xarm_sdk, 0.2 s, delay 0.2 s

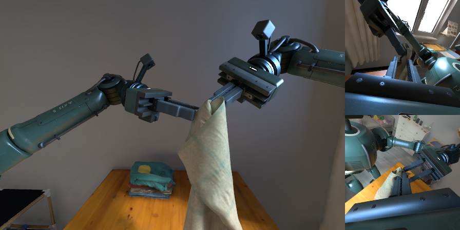R 393 -77 1234, -34 80 -49, 64 58 50, 2. L 400 -37 1220, -42 -88 -21, -90 43 0, 26. Base. Head 0 10. Camera 122 0 1264, 98 0 -18, 0 -100 0
right.set_servo_cartesian([392.7, -76.6, 1233.8, 134.9, -45.5, 167.8])
right.set_gripper_position(14)
left.set_servo_cartesian([400.2, -37.4, 1219.9, 180.0, -77.8, -115.6])
left.set_gripper_position(200)
base.move(0.0, 0.0, 0.0)
head.move(-0.1, 10.1)

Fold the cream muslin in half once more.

right.set_servo_cartesian([392.7, -76.7, 1233.9, 134.9, -45.5, 167.8])
right.set_gripper_position(21)
left.set_servo_cartesian([400.5, -37.6, 1219.9, 180.0, -77.8, -115.6])
left.set_gripper_position(154)
base.move(-0.1, 0.2, 0.0)
